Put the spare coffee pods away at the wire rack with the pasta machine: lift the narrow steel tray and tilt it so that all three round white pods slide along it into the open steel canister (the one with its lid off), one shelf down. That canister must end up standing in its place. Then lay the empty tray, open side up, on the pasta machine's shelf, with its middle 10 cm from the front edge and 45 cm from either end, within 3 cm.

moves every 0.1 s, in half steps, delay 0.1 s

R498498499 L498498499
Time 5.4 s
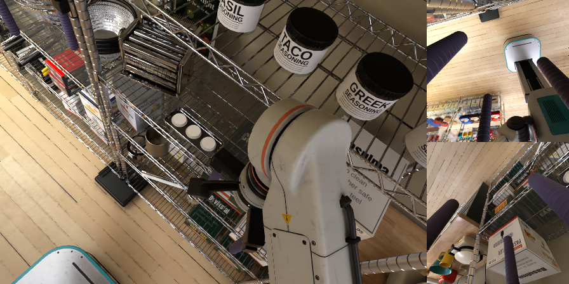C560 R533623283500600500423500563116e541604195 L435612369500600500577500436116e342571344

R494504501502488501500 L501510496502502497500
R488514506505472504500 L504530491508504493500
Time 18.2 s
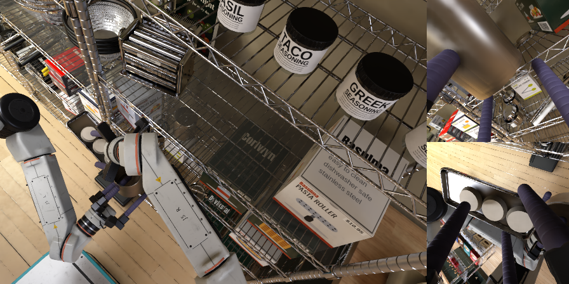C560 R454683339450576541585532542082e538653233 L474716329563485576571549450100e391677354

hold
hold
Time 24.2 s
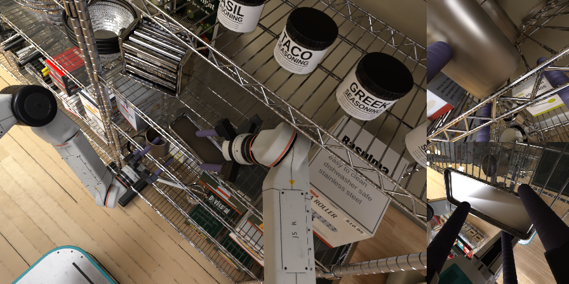C560 R526662335455582537587529540082e545632214 L491736374563486576571550450116e407661353

R567520527485500479500
R554526527484500478500 L497496500
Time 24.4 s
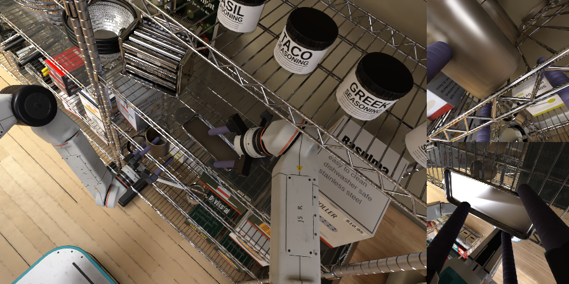C560 R535664338461587532589525539082e544628220 L491736374563486576571550450116e407661353

R535526520489500482500
R513520512494500488500
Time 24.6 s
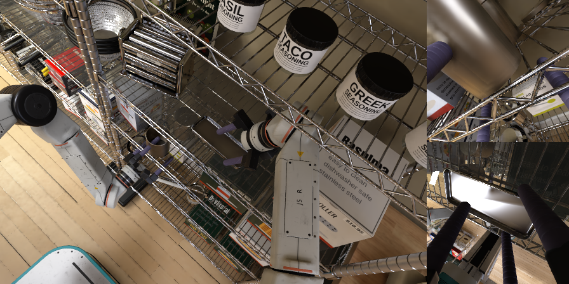C560 R541667341468591526590521537082e542625227 L491735374563486576571550450116e407661353

R502510504
hold
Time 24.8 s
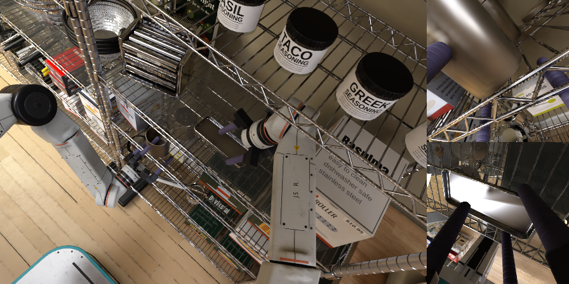C560 R542669342471592525591519537082e541624229 L491735374563486576571549450116e407661353

R498500499498500499500
R497500500
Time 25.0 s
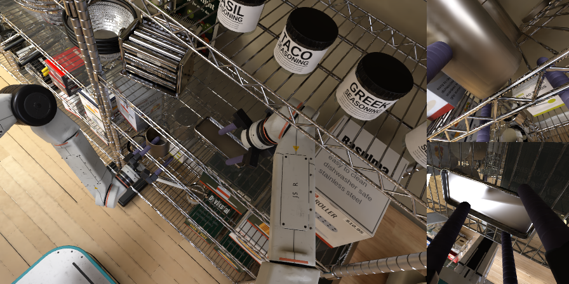C560 R542669341471592525591519537082e541624230 L491735374563486576571550450116e407661353

R496500499500498500516
R496500499
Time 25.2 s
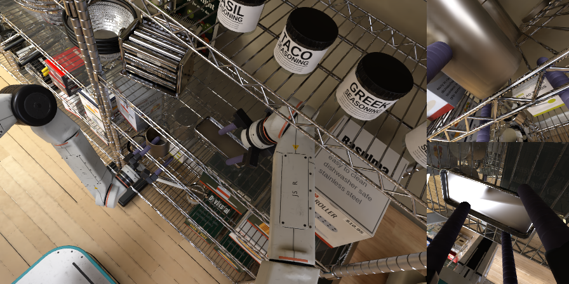C560 R542669342471593524591519537082e541624230 L491735374563486576571549450116e407661353

hold
hold
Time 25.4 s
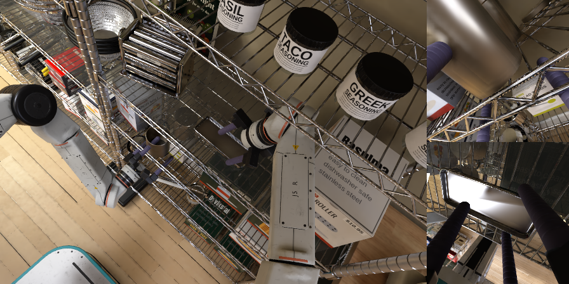C560 R542669342471593524591519538091e541624230 L491735374563486576571550450116e407661353

R498498499500500500512
R500488497502500504500 L491498491
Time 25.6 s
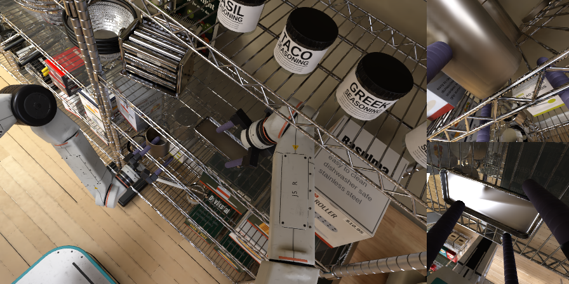C560 R542669341471593524591519538102e541624230 L491735374563486576571550450116e407661353

R505476494507500510500 L483500480
R505464484514502515500 L472500467
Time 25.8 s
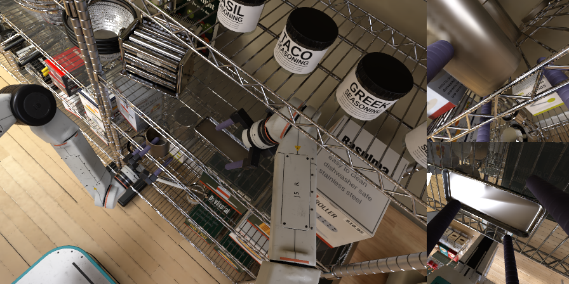C560 R542668341469592525590520538110e541624230 L490735373563486576571550450116e407661354

R502458470515504516500 L463496458499500502500
R488464452514504515500 L459496455
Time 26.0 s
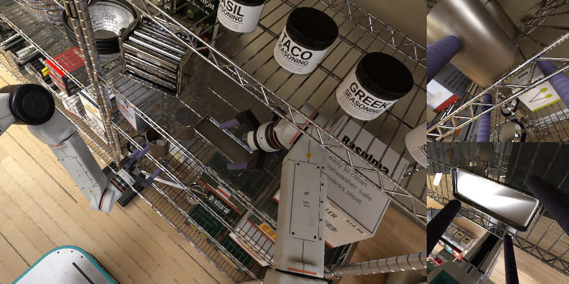C560 R543664339464588531589524538110e542625226 L487736369563487576571550450116e405662354

R469476438511504513500e516528427 L460498453497500500500
R456484431507506508500 L461500454496500502500
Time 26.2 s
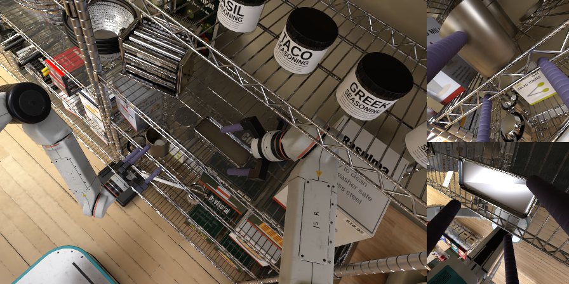C560 R542660333460584536589527538110e544626219 L483735363563488576570550449116e402663356

R451488427504504505500 L460496456495500504500
R445488425504502505500 L453494459495500504500
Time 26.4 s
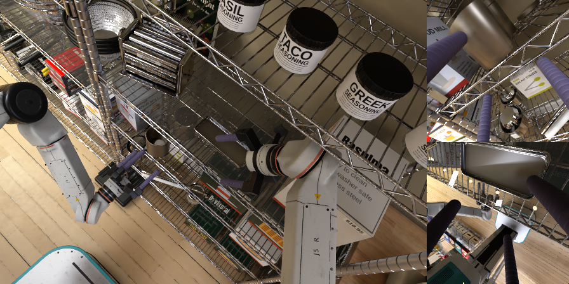C560 R537659325459582539589527536110e546630209 L479735358564491577570550448116e399665357

R444492427502502504500 L449494458494500505500
R450494436500502503500 L453492463492500507500
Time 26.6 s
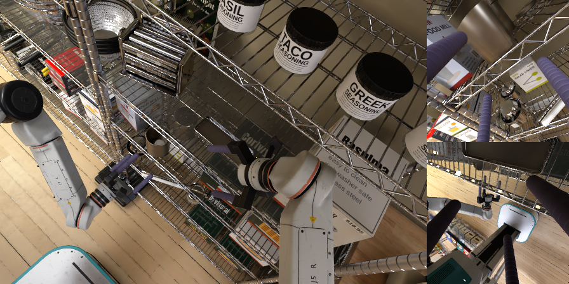C560 R531658317458581541589528536110e546631199 L473735354564494577568550447116e396666358

R459498451 L461492472494500505500
R473500473 L477494483496500502500
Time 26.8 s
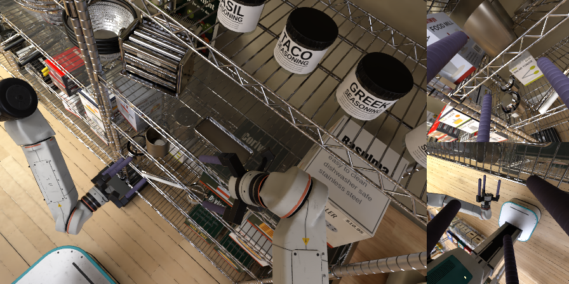C560 R526658310458581541589528535110e545631191 L468734349564499577567550445116e392666359

R489498492 L491498496
L497500500500500500500
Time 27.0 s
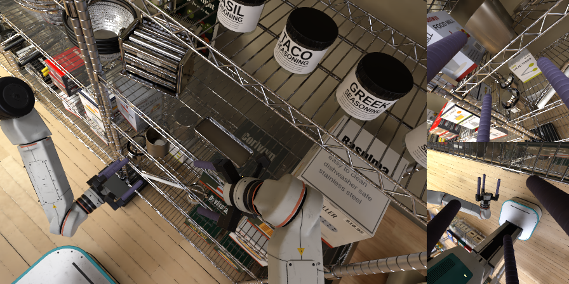C560 R524658308458581541589529535110e545632187 L467734348564500577567550444116e390666360

hold
R496498499
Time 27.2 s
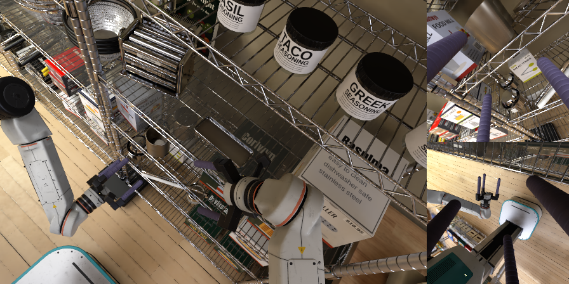C560 R525658308458581541589529535110e545632187 L467734348564500577566550444116e390666360

hold
L498498499
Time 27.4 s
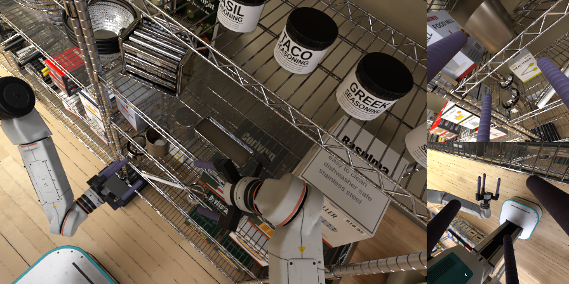C560 R524658308457581541589529535110e545632187 L467734348564500577567550445116e390666360

hold
hold
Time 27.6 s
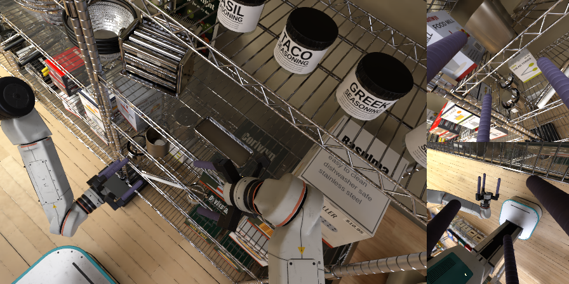C560 R524658308457581541589529535110e545632187 L467734348564500577567550445116e390666360

hold
hold
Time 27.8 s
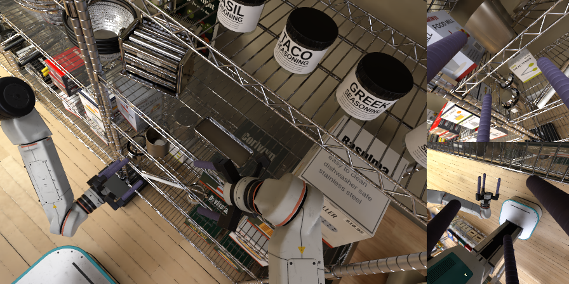C560 R524658308457581541589529535110e545632187 L467734348564500577567550445116e390666360

hold
hold
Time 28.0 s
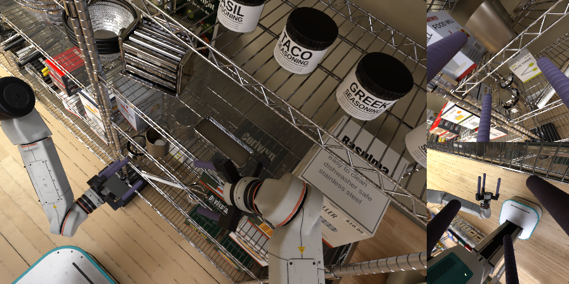C560 R524658308457581541589529535110e545632187 L467734348564500577567550445116e390666360

hold
hold
